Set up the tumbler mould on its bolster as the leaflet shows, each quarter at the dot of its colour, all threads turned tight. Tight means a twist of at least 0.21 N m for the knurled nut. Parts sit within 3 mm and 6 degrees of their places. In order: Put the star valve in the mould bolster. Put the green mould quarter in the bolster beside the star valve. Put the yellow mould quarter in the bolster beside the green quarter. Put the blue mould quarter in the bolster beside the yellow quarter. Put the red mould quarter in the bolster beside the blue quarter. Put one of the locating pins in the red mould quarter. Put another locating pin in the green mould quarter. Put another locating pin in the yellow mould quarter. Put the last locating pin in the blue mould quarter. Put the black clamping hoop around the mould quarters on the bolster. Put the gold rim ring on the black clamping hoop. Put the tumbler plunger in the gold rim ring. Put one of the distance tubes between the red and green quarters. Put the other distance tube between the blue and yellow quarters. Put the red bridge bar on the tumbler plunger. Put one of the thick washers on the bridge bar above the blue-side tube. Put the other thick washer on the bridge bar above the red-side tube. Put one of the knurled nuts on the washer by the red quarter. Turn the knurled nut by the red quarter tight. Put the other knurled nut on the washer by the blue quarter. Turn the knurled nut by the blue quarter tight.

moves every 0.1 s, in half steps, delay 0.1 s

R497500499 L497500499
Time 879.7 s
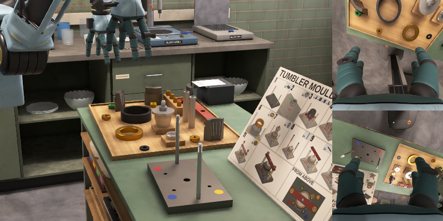C518 R480557542500600500443500582112t519434631i519566631m481566631r481434631e460499467 L453579625500600500558500418112t519566631i519434631m481434631r481566631e385538656

B501503501
B505510502
R496498502 B511519504
B516529507
B521538509
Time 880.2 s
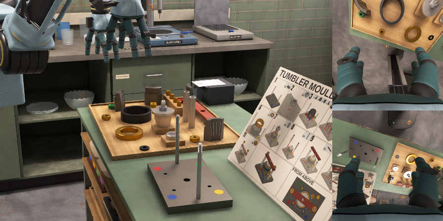C518 R479557547500600501442499581112t519434631i519566631m481566631r481434631e460498473 L452579630500600501558501419112t519566631i519434631m481434631r481566631e384538661

B525546511
B528552512
B530556513
B531559514
B532561515
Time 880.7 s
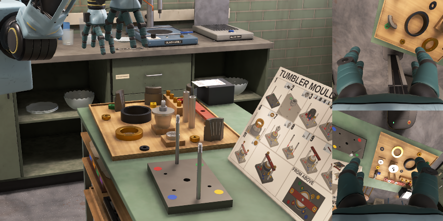C518 R475557582500600500438500579112t519434631i519566631m481566631r481434631e459498504 L444579664500600500562500421112t519566631i519434631m481434631r481566631e375538689

B532561514
B531558514
B529554513
B526549512
B523542510
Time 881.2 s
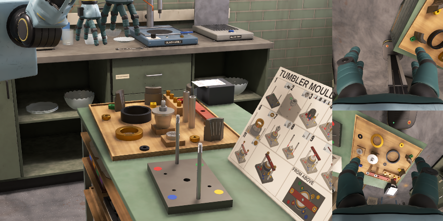C518 R467557623500600500434500576112t519434631i519566631m481566631r481434631e455499543 L432579703500600500566500425112t519566631i519434631m481434631r481566631e362538723

B519534508
B514525506
B508515503
B503506501
hold
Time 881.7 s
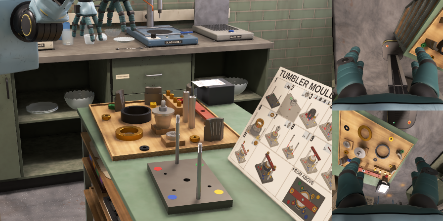C518 R463557641500600500433500574112t519434631i519566631m481566631r481434631e453499563 L426579720500600499567500426112t519566631i519434631m481434631r481566631e355538741

hold
L499498498
hold
hold
hold
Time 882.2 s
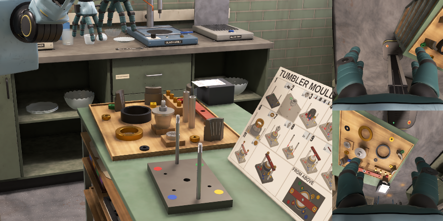C518 R463557639500600500433500574112t519434631i519566631m481566631r481434631e453499563 L427579719500600500567500426112t519566631i519434631m481434631r481566631e355538742

hold
hold
hold
hold
hold
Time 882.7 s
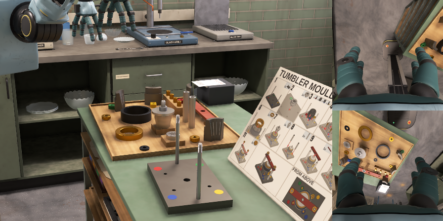C518 R463557639500600500433500574112t519434631i519566631m481566631r481434631e453499563 L426579719500600500567500426112t519566631i519434631m481434631r481566631e355538742

hold
R502498495
R514494487501498497500
R533490476504498494500e491504480
R552486460504496489500e482506467
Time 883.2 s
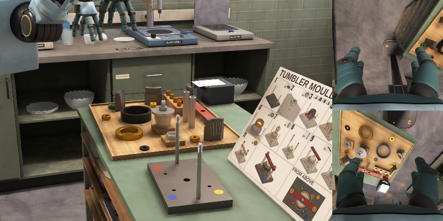C518 R465556639500600500432500574112t519434631i519566631m481566631r481434631e453499563 L426579719500600500567500426112t519566631i519434631m481434631r481566631e355538742

R568482443505494487500e476510454
R581480424507490486500e473518442
R592480405506488484500e468526433
R599486387506484484500e467538425
R598496371504480485500e465550421
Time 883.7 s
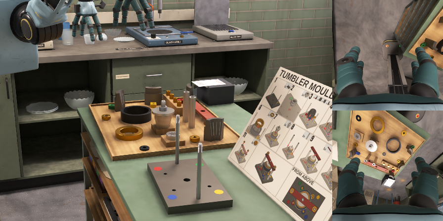C518 R480553626508600505429502570112t519434631i519566631m481566631r481434631e449502553 L426579719500600500567500426112t519566631i519434631m481434631r481566631e355538742

R593510361503476488500e467562421
R586528355501470488500
R575548358500464491500e478586426
R564570368499454494500e487596435
R552588385497446499500e497602446
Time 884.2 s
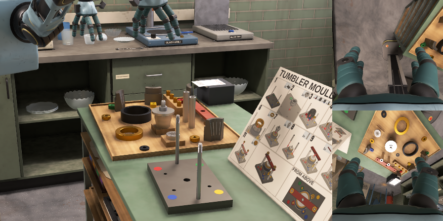C518 R498557599514598511417505556112t519434631i519566631m481566631r481434631e442515537 L426579719500600500567500426112t519566631i519434631m481434631r481566631e355538742

R540604408496438500500e508606461
R530614433492432502500e518608474
R524618458490426502500e529604486
R518616478490422502500e534594497
R515608495487418502500e541586507
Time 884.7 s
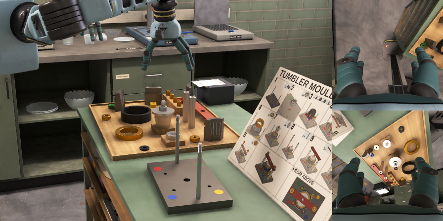C518 R506578583507599514401504515112t519434631i519566631m481566631r481434631e443535528 L427579719500600500567500426112t519566631i519434631m481434631r481566631e355538742

R512596507487418500500e542572513
R510582515487422500500e543562520 Le502498499
R509570520486428498500e539548521 Le502498499
R507556519486434498500e535536523
R508544516486442498500e531526523
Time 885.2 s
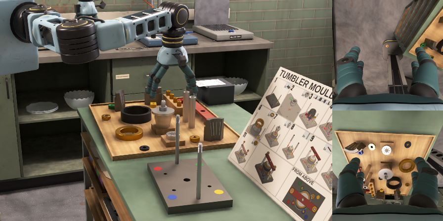C518 R508596585500600508407503463112t519434631i519566631m481566631r481434631e450550531 L427579719500600500567500426112t519566631i519434631m481434631r481566631e355538742

R506532513488452497500e525522519
R505522511490464498500
R502514508495476498500
R500508504497486499500
hold
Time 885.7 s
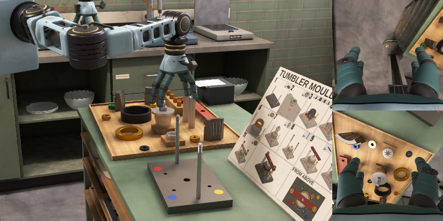C518 R510602587500600500421500438112t519434631i519566631m481566631r481434631e455553534 L427579719500600500567500426112t519566631i519434631m481434631r481566631e355538742

hold
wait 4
R494496501
R493496499
hold
hold
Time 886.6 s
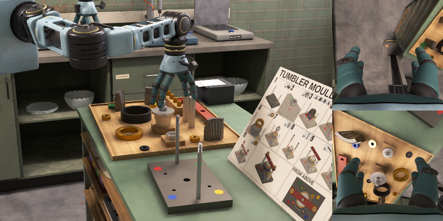C518 R510602587500600500422500437112t519434631i519566631m481566631r481434631e455554534 L427579719500600500567500426112t519566631i519434631m481434631r481566631e355538742

hold
R496512502499492498500t500502500i500498500m500498500r500502500
R496530502499484498500t500512500i500488500m500488500r500512500
R496560500499480498500
R497582499500480500500t500511500i500489500m500489500r500511500
R497592499500486500500t500511499i500490499m500490499r500510499
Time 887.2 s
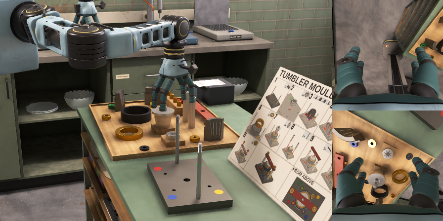C518 R510606587500600500426500432098t519443632i519558632m481558632r481442632e455554534 L427579719500600500567500426112t519566631i519434631m481434631r481566631e355538742

R497586499500490500500t500511500i500489500m500489500r500511500e507502506
R497570499t500511500i500489500m500489500r500511500e507504506
R496554500t500512500i500488500m500488500r500512500e507504506
R496532500t500511500i500489500m500489500r500511500e504504505
R496516500t500505500i500490500m500490500r500510500
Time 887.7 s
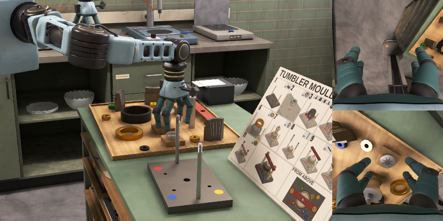C518 R510622587500600500431499427068t519459631i519543631m481543631r481457631e456554535 L427579719500600500567500426112t519566631i519434631m481434631r481566631e355538742

Rt500504500i500495500m500495500r500505500
Rt500501500i500499500m500499500r500501500
Rt500508499i500491499m500491499r500509499
Rt500501500i500499500m500499500r500501500
Rt500506499i500490498m500490498r500510498
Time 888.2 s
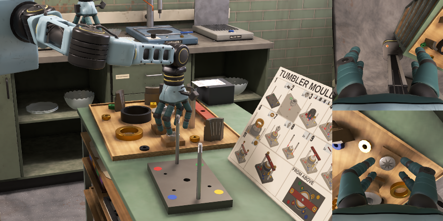C518 R510624587500600500431500427051t519467631i519534631m481534631r481466631e456554535 L427579719500600500567500426112t519566631i519434631m481434631r481566631e355538742

Rt500497500i500502500m500502500r500498500
R498500501
R496510502
R496520502
R496528500
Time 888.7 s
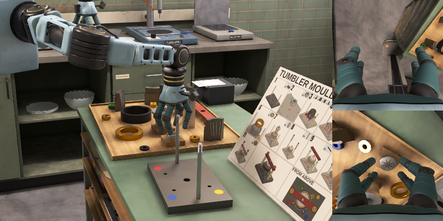C518 R510625587500600500431500427049t519467631i519532631m481532631r481468631e456554535 L427579719500600500567500426112t519566631i519434631m481434631r481566631e355538742

R496528500
R496522500
R498514501
R498508501
hold
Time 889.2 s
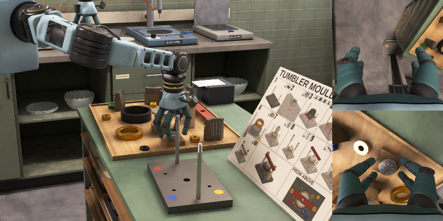C518 R509630587500600500431500427050t519467631i519533631m481533631r481467631e457554535 L427579719500600500567500426112t519566631i519434631m481434631r481566631e355538742

hold
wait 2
Rt500512500i500488500m500488500r500512500
R497498499
Rt500512500i500488500m500488500r500512500
Rt500511500i500488500m500488500r500512500
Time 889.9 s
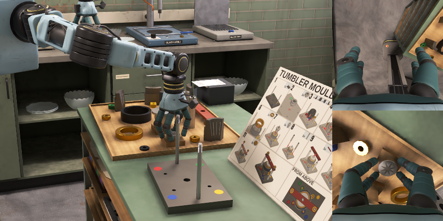C518 R509631587500600500431500427035t519475631i519526631m481526631r481474631e457554536 L427579719500600500567500426112t519566631i519434631m481434631r481566631e355538742

Rt500504499i500494498m500494498r500506498
Rt500508497i500486495m500486495r500514495
R497498499t500513494i500478490m500477490r500522490
Rt500514494i500477490m500477490r500523490
hold
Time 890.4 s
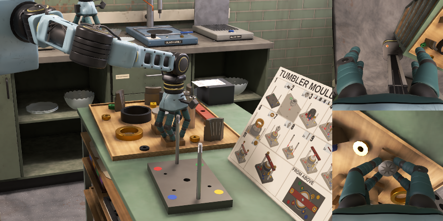C518 R510631587500600500431500427022t519481630i519519631m481519631r481481631e457554536 L427579719500600500567500426112t519566631i519434631m481434631r481566631e355538742

Ri500479491
Rt499512496r500521491
hold
R498496501
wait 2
R497470499
R505446491
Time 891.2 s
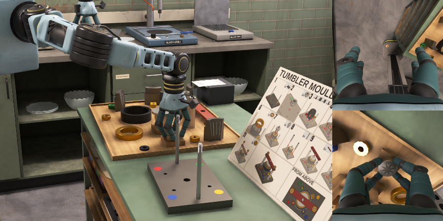C518 R510630587500600500431500427021t519482630i519519630m481519631r481481630e457554536 L427579719500600500567500426112t519566631i519434631m481434631r481566631e355538742

R534432464500502500500
R569438430
R597456401500504500500
R610476382
R601490363499504498500
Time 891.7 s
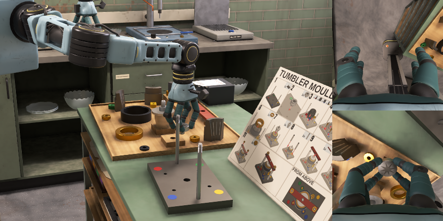C518 R518621579500600500431500428021t519482630i519519630m481519631r481481630e456553535 L426579719500600500567500426112t519566631i519434631m481434631r481566631e355538742

R581496349499504498500
R539498335498504496500e493508494
R496500329498504496500e467516473
R457502334e442524457
R431506345497504499500e424524452
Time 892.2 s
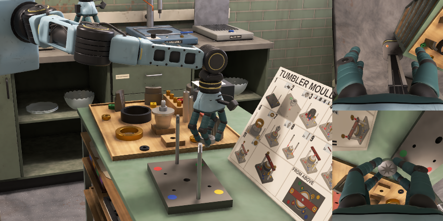C518 R532620550500600501429500430021t519482630i519519630m481519631r481481630e457553536 L427579719500600500567500426112t519566631i519434631m481434631r481566631e354538742

R423508366
R427512388
R444518418
R460520444
R476516467
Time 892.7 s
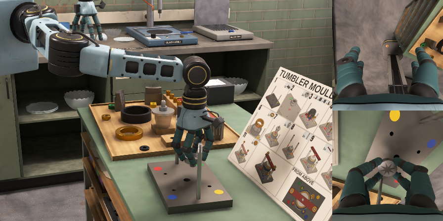C518 R520622524500600500428500431021t519482630i519519630m481519631r481481630e444557528 L426579719500600500567500426112t519566631i519434631m481434631r481566631e355538742

hold
hold
hold
hold
hold
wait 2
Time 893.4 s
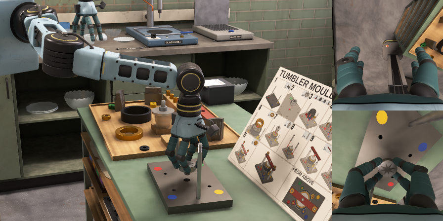C518 R517624520500600500428500431021t519482630i519519630m481519631r481481630e442557527 L427579719500600500567500426112t519566631i519434631m481434631r481566631e355538742

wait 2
R498504501500502500500
R498510501
R498516501
R498518501
R497520499
R496518500
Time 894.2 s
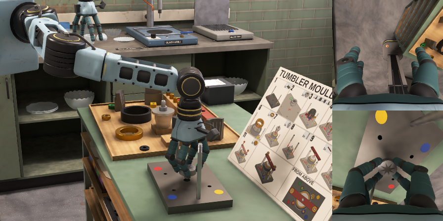C518 R517627520500600500427499432021t519482630i519519630m481519631r481481630e442557527 L427579719500600500567500426112t519566631i519434631m481434631r481566631e355538742

R496518500e499508503
R496516502
R498512501
R498508501
hold
